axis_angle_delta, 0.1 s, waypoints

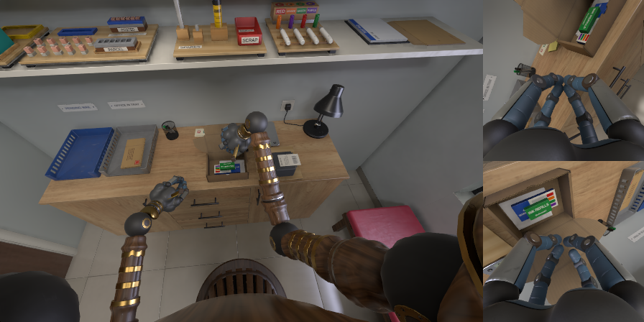R 697 15 1043, 35 41 -84, 77 38 51, 29, tips 0 -19 179, 12 0 179, 0 30 180, -12 0 179. L 551 244 969, 81 -29 -50, -37 -92 -7, 7, tips 0 14 179, 13 0 179, 0 -13 180, -13 0 180. Base. Head -5 55. Camera 106 -5 1754, 57 -5 -82, -9 -100 0

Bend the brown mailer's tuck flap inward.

right position: 0.1 -0.1 3.2; rotation: 0.62 0.15 -0.77 22.7; gripper: 0.7; thumb: 0.0 0.6 -0.1; index: 0.0 0.0 0.0; middle: 0.0 -1.8 -0.1; ring: 0.0 0.0 0.0
left position: 0.0 0.0 0.0; rotation: 0.90 0.14 -0.42 0.4; gripper: 0.5; thumb: 0.0 -0.1 0.0; index: 0.0 0.0 -0.1; middle: 0.0 0.0 -0.1; ring: 0.1 0.0 0.0
base: 0.0 -0.1 0.0
head: 0.4 0.1
